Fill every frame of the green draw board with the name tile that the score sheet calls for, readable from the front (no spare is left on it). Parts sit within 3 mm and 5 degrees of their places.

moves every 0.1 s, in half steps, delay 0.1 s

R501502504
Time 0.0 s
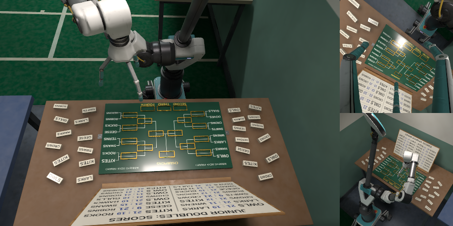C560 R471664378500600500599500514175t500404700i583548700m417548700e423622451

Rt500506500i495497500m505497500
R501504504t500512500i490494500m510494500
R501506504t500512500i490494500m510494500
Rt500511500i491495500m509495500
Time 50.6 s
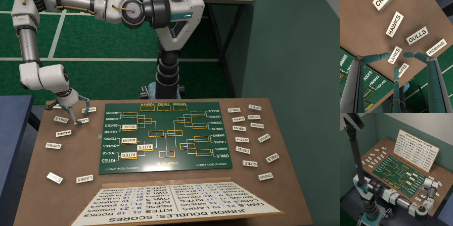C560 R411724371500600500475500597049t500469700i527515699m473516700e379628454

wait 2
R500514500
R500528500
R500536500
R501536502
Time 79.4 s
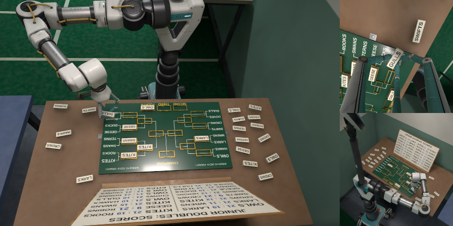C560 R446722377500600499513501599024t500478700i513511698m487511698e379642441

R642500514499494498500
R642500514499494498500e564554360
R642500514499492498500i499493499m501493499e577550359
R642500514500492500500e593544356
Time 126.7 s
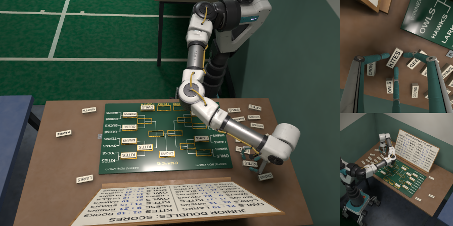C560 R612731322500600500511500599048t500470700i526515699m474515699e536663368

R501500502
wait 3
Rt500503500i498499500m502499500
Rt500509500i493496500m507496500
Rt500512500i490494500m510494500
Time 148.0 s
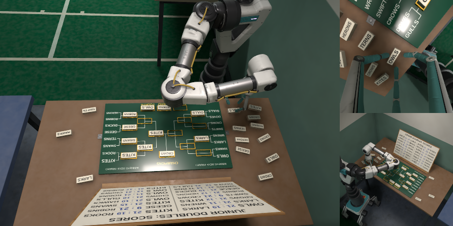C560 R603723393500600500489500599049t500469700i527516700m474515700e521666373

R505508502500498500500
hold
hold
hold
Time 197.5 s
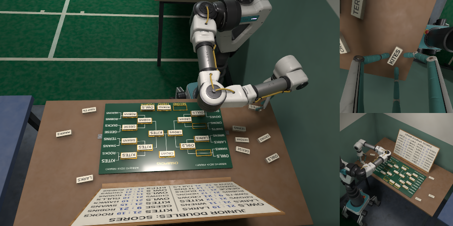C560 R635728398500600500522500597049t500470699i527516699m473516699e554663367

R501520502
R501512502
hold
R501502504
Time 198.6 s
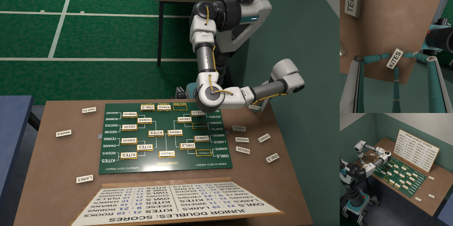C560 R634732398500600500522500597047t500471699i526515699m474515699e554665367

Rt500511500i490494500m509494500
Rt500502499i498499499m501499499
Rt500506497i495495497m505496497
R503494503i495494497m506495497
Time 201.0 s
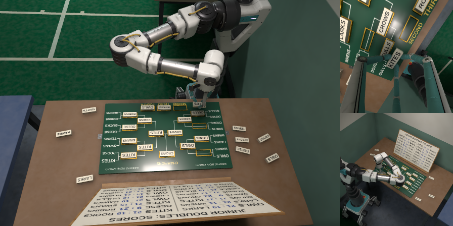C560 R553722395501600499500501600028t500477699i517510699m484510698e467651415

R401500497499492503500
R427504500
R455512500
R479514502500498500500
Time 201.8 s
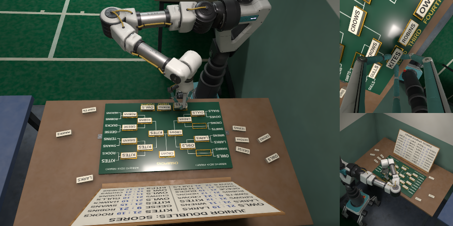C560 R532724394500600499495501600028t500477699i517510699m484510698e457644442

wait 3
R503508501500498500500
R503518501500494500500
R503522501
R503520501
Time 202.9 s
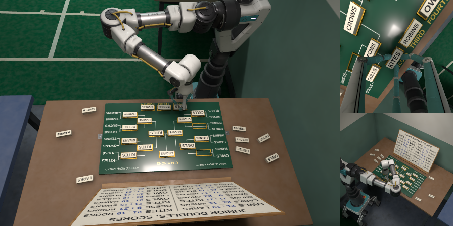C560 R532729394500600499492501600028t500477699i517510699m484510698e457644441

hold
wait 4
Rt500505499i499497500m500498500
Rt500501500i500500501m500500501
Rt500499500i501501500m499500500
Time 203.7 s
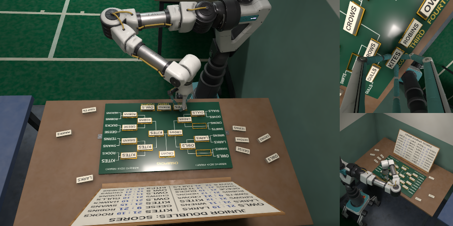C560 R532729394500600499492501600028t500477700i517510699m484510698e457644441

Rt500498500i502501500m498501500
Rt500498500i503501500m497501500
Rt500498499i504502500m496502500
Rt500494500i510505501m490505501
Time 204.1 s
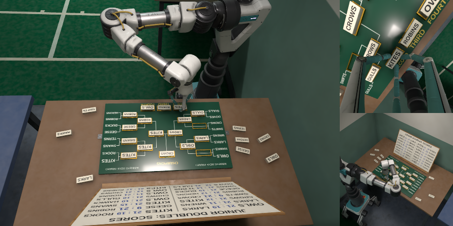C560 R532729394500600499492501600031t500474700i517511698m483510698e457644441

Rt500496500i511506501m489506501
Ri511505501m489506501
Ri504502501m497501501
Ri499499500m501499500
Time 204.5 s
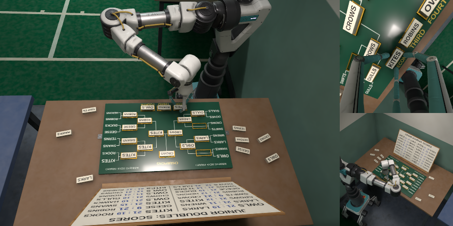C560 R532729394500600499492501600050t500470700i528516699m472516699e457644441

hold
Rm502499500
hold
Ri499500500
hold
R503498501
R503486503
R509472501
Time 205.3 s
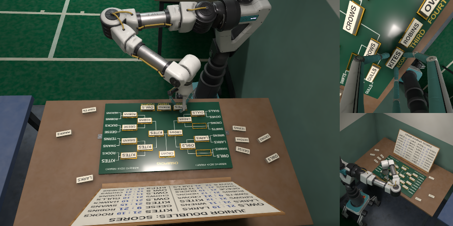C560 R532729394500600499492501600048t500470700i527516699m474515700e457644441

R529462493500498500500
R557464481500494500500
R592476467500490500500
R617488458501488502500e559536347
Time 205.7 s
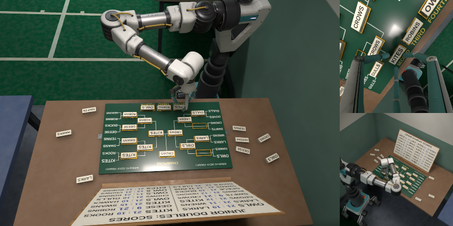C560 R535724393500600499491501600048t500470700i527516699m474515700e458645436

R632496454501486502500e579538335
R636498453500486500500
R636500453500486500500
R636500453500486500500
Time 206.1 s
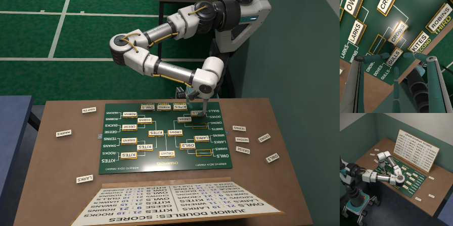C560 R555722385500600500483500599048t500470700i527515699m474515700e471652409

R638500452500486500500
R638500452499486498500
R637500454499484498500e615512415
R636500453499484498500e617506425
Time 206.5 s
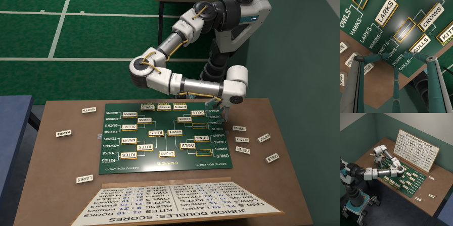C560 R578722376500600500475500597048t500470700i527515699m474515700e492656387

R638500452497484499500
R636500453497486499500
R636498453497486499500
R634498453499486498500
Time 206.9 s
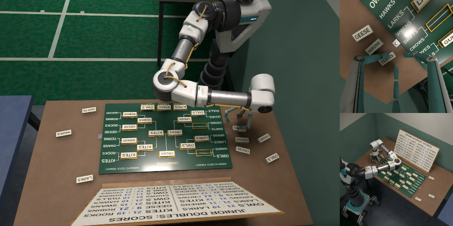C560 R601722367500600500467500594048t500470700i527515699m474515700e514657373

R632500454499486498500
R627502456499486498500
R612502462499488498500
R591502470497490499500
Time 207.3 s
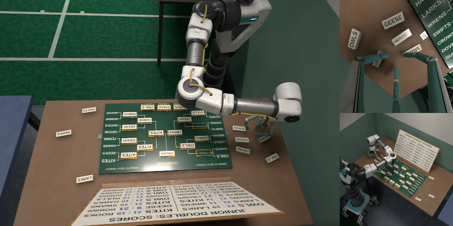C560 R623722359500600501459499591048t500470700i527515699m474515700e536657367

R561508479
R534514489
R516514496
hold
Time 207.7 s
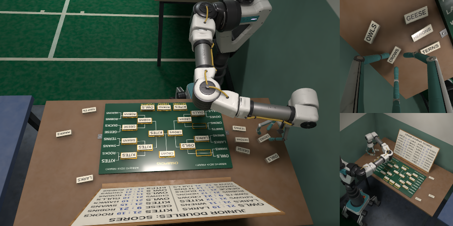C560 R635723354500600500455500589048t500470700i526515699m474515700e548657366

R503502503500500500500
R501500504
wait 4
R501500502
R499500503
hold
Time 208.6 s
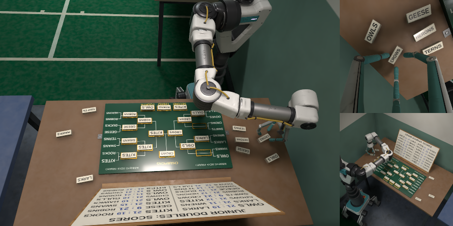C560 R636724354500600500455500589048t500470700i527515699m474515700e549657366

hold
hold
R501514502
R499526503
R499534503
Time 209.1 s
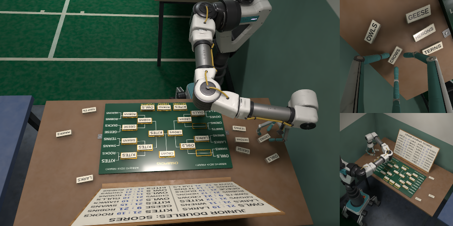C560 R635725354500600500455500589048t500470700i526515699m474515700e549658366

R501534502
R501528502
R501520502
R501512504
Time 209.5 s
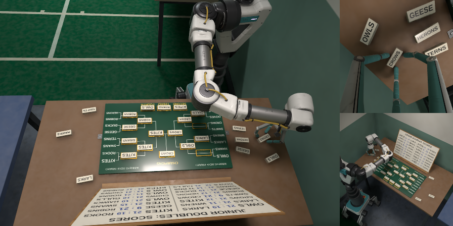C560 R635730354500600500455500589048t500470700i527515699m474515700e548660366

hold
hold
hold
hold
hold
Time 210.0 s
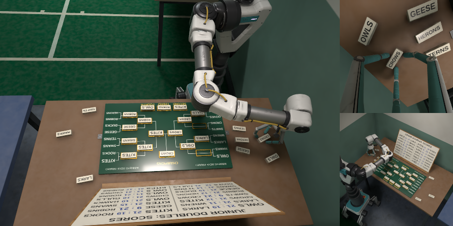C560 R635732354500600500455500589048t500470700i526515699m474515700e548661367

hold
Rt500506500i496497500m505497500
Rt500511500i491495500m510495500
Rt500512500i490494500m511494500
Rt500510500i490494500m510495500
Rt500503499i499498499m502497499
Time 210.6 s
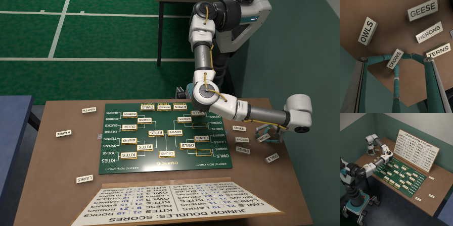C560 R635732354500600500455500589031t500478700i519512700m482512700e548661367

R501500502t500507497i495495497m506494497
R501492502t500508496m505494496
R501478502t500511497i493493498m507492497
R491462504500502500500t500510498m506492498
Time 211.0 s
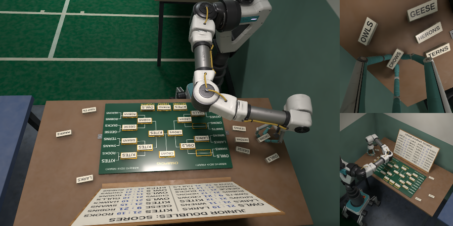C560 R635731354500600500455500589028t500479699i517511699m484511699e548661367

R473448508500504500500
R441450514500510500500i495493498m505492498
R409464520500514500500
R383482523500518500500
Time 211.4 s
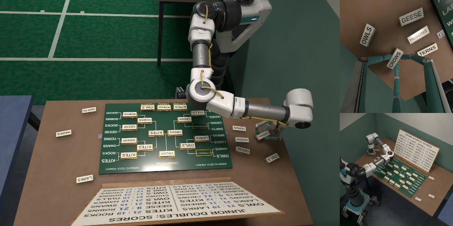C560 R629724355500600500458500591028t500478700i516511699m484510699e544658366

R371492526500520500500i497493498
R367498527500520500500
R368500529501520502500
R367500527501520502500i493495498m508494497
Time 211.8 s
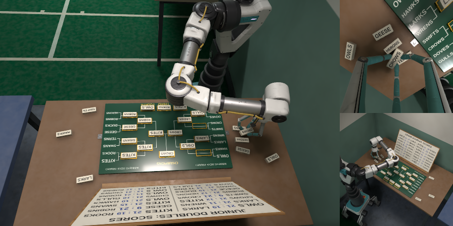C560 R607722359501600499468501595028t500478700i517510699m484510699e523657370

R367500527501520502500e365492566
R367500527501520502500
R367500527501520502500
R370500528501518502500
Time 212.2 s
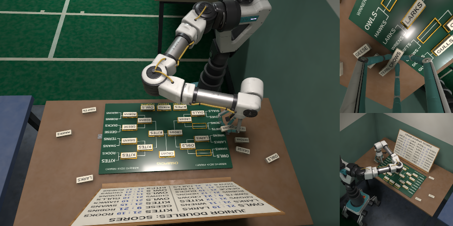C560 R585722363501600499480501598025t500479700i514511699m487511698e501656380

R373500527501518502500
R383498525500518500500
R401500521498516501500
R427504517
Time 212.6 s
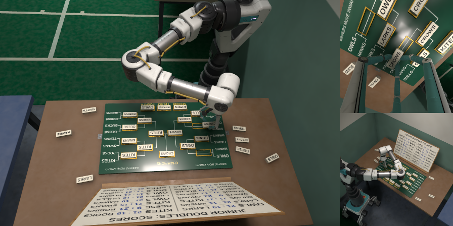C560 R563722367501600499491501600025t500479700i514511699m487511698e482654395

R455512511501506502500
R481514505
R494510502
hold
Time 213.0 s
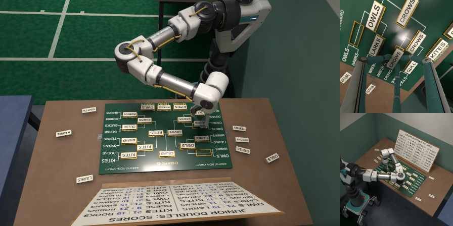C560 R555724368501600499494501600025t500479700i514511699m487511698e474653404

hold
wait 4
R503508503499500503500
R503516503
R503520503
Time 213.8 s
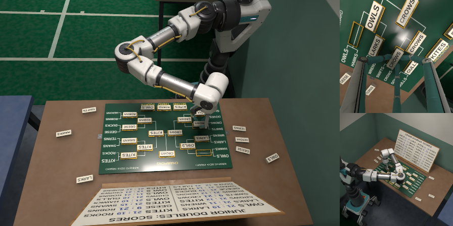C560 R555725368500600499494501600025t500479700i514511699m487511698e474654404

R503518503501500502500
R503516503
R503514503
R503510501
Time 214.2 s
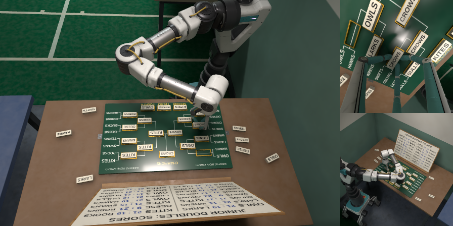C560 R555728368499600499494501600024t500478700i514511699m488511698e475655404

hold
hold
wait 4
Rt500505499i498497499m502497499
Rt500501500i500500501m500500501
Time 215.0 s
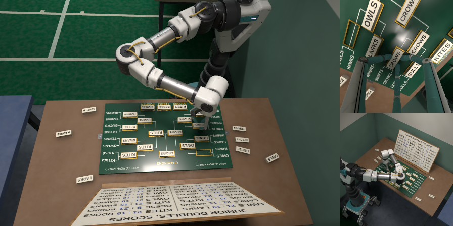C560 R555729368499600499494501600024t500479700i514511699m488511698e475655404

Rt500499500i501501500m499500500
Rt500499500i502501500m498501500
Rt500498500i503501500m497501500
Rt500498499i504501500m496502500
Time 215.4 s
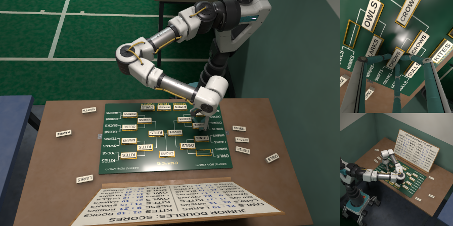C560 R555729368499600499494501600027t500476700i514512698m487512698e475655404

Rt500492499i511504501m488505501
Rt500494499i513505501m485505501
Rt500496500i513505501m485504502
Ri505501500m495500501
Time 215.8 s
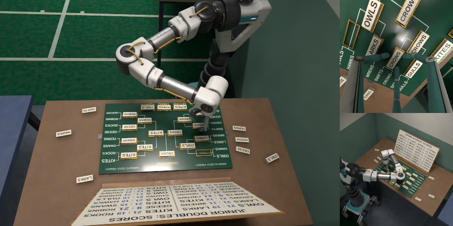C560 R555729368499600499494501600048t500469699i526516699m474516699e475655404

Ri499499500m501499500
hold
hold
hold
R503486503
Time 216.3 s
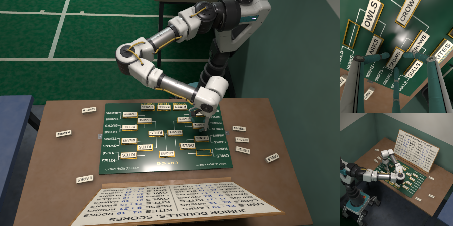C560 R555729368499600499494501600049t500469700i527516699m473516699e475655404

R507472502500498500500
R525462493500496500500
R550462481500494500500e532496460
R583474464500490500500e562500432
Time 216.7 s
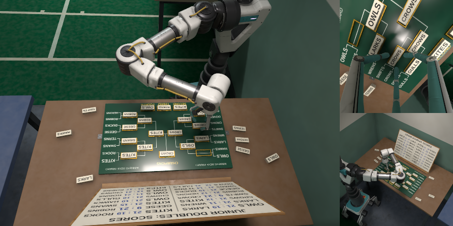C560 R557725367499600499493501600049t500469700i527516699m473516699e476654403

R606486453500488500500
R619496448500486500500
R625498446500484500500
R625498446500484500500
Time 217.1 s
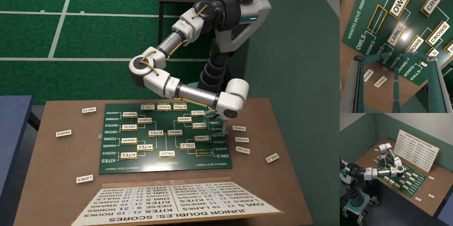C560 R574722359499600499486500599049t500469700i527516699m473516699e489655389

R625500446499484498500
R625500446499486498500
R625500446499486498500
R625500446499484498500
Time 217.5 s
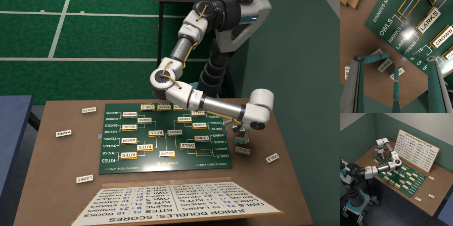C560 R595722350499600500477500597049t500469700i527516699m473516699e509656376

R625500446497484499500
R623500447497484499500
R623498447497486499500
R621500447499486498500
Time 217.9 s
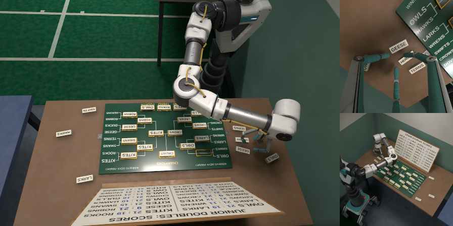C560 R616722340499600500468499595049t500469700i527516699m473516699e530656369

R616500450499486498500
R601500457497488499500
R583502466497490499500
R556508479497492499500
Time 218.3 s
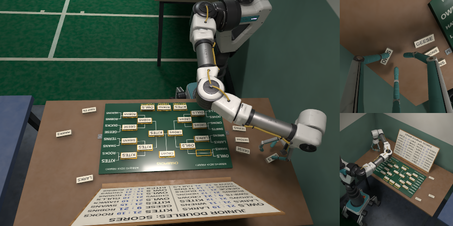C560 R634722331499600501461499592049t500469700i527516699m473516699e551655366

R532514488
R514514497
hold
hold
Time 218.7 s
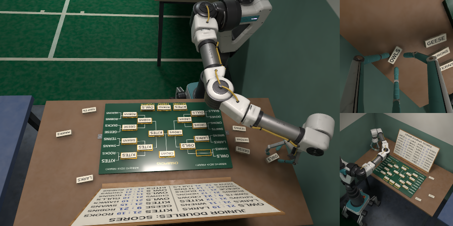C560 R640724329500600501459499591049t500469700i527516699m473516699e559655366

hold
hold
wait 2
R499512503
R498526501
